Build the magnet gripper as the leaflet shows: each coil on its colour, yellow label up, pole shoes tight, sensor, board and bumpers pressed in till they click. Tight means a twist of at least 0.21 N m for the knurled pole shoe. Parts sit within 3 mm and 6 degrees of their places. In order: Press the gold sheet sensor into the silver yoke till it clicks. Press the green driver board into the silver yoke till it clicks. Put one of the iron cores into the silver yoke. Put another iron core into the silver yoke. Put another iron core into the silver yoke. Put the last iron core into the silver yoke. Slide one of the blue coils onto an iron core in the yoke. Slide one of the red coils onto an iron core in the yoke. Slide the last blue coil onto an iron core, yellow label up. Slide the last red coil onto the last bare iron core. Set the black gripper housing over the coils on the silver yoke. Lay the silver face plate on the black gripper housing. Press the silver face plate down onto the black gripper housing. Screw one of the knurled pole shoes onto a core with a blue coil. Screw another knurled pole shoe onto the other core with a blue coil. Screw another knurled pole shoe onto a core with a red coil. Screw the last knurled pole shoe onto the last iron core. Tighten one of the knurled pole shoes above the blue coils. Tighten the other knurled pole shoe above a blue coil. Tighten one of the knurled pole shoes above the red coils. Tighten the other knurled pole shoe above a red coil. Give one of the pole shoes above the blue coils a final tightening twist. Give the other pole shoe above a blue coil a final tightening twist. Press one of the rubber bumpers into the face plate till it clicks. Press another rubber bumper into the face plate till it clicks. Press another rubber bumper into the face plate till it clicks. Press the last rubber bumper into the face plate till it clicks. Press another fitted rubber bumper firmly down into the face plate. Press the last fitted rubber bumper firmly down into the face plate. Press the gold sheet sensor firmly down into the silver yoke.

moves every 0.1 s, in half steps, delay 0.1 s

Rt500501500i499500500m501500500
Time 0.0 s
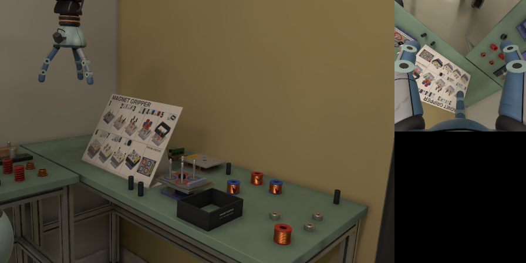C512 R411526538500600499415500553142t500418647i571541647m429541647e379445460

R510492499500502500500t500512500i490494500m510494500
R525480493501504498500
R537476491502506497500t500511499i491495499m509495499
R543478490500508496500t500507499i491495499m509495499
R545484489500510496500t500506500i490495500m510495500
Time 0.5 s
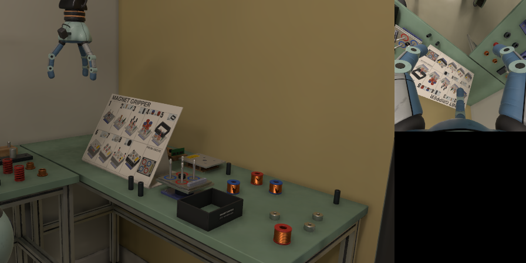C512 R418521536501600500418501557119t500432646i559534647m441534647e379445460

R548488488500510496500t500505500i490494500m510494500
R548488488500510496500t500506500i489494500m511494500
R548488488501512494500t500507500i490494500m510494500
R547490490501514494500t500508500i490494500m510494500
R547490490501514494500t500508500i490494500m510494500
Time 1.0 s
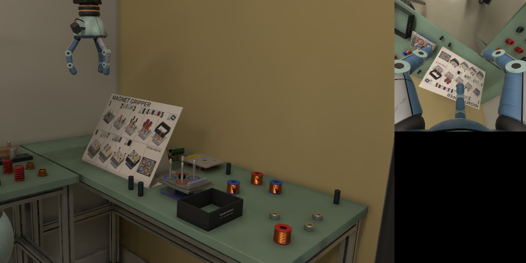C512 R431518533505600501425504566089t500442647i543525647m457525647e379445462

R548490488502514492500t500508500i490494500m510494500
R548490488504514493500t500509500i490494500m510494500
R546490487503514495500t500509500i490494500m510494500
R547490485502516492500t500512500i490494500m510494500
R547492485502516492500t500512500i489494500m511494500
